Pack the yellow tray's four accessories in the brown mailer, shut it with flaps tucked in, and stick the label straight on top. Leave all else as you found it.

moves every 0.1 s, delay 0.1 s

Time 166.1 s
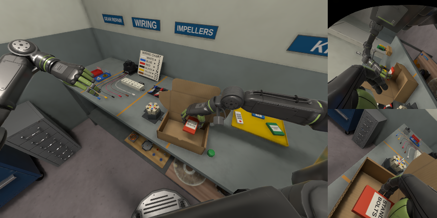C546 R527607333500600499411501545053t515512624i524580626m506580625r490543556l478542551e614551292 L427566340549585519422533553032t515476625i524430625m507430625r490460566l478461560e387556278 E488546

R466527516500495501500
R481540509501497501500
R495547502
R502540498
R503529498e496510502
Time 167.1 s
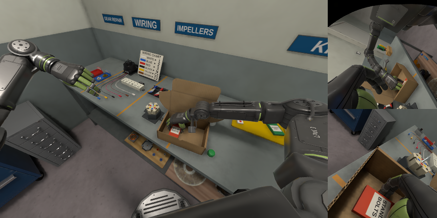C546 R515634339500600500408500540053t515512624i524580626m506580625r490543556l478542551e604562302 L427566340549585519422533553032t515476625i524430625m507430625r490460566l478461560e387556277 E488546

hold
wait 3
R501499499
hold
R500499499
hold
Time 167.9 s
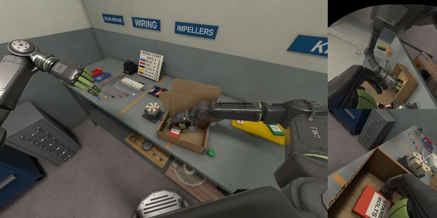C546 R515634339500600500408500540053t515512624i524580626m506580625r490543556l478542551e604562302 L427566340549585519422533553032t515476625i524430625m507430625r490460566l478461560e387556278 E488546

hold
R500500499t500507500i500496500m500497500
Rt500499500i500499500m500499500
Rt500498500i500502500m500502500
R500497499t500496500i500504500m500504500
R500487499t500491500i500512500m500511500r500499502l500499501
R500474500t500479499i500521499m500521500r500496503l501498505
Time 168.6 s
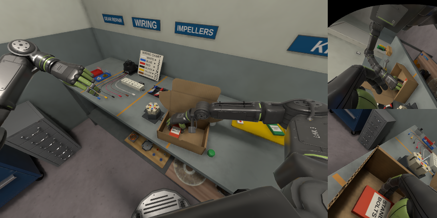C546 R515634339500600500408500540059t515509624i524583626m506583625r490543556l478542551e604561302 L427566340549585519422533553032t515476625i524430625m507430625r490460566l478461560e387556278 E488546

R500460500t500483499i500516500m500519500r500499505l500498503
R502452498r500499503l501498505
R510451494500502500500i500503500r500501505l500499504
R521457488499504500500r500499505l501499504e519482481
R535474480499506500500r500499505l500500502e528487467
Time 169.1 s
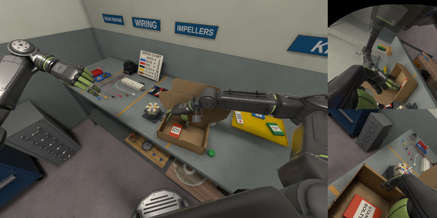C546 R517614338500600501409500541096t515490624i524602626m507603626r490541561l479539557e608555299 L427566340549585519422533553032t515476625i524430625m507430625r490460566l478461560e387556277 E488546

R545490475500507500500r500500502l500500502
R549498473500508500500r500500501l500500501
R550500473499509500500
R549499473499509499500
R548499473500508499500
